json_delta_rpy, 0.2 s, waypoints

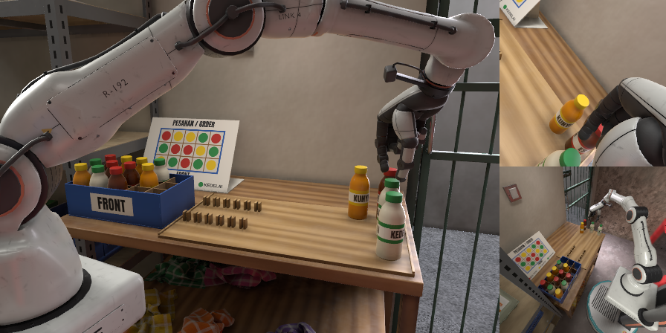R 643 -417 172, -1 1 -100, 83 56 0, 30, tips 22 31 177, 22 102 178, 9 61 106, -14 57 94, -31 55 85. Camera -200 -496 379, 86 45 -25, 46 -89 0

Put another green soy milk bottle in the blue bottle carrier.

{"arm": {"position": {"x": 0.9, "y": -2.9, "z": 0.6}, "rotation": {"roll": -0.5, "pitch": -0.3, "yaw": -0.2}, "thumb": {"thumb_x": 0.2, "thumb_y": 0.5, "thumb_z": 0.0}, "index": {"index_x": 0.0, "index_y": -0.3, "index_z": 0.0}, "middle": {"middle_x": 0.0, "middle_y": 0.1, "middle_z": 0.2}, "ring": {"ring_x": 0.0, "ring_y": 0.0, "ring_z": 0.1}, "little": {"little_x": 0.3, "little_y": 0.0, "little_z": 0.1}}}
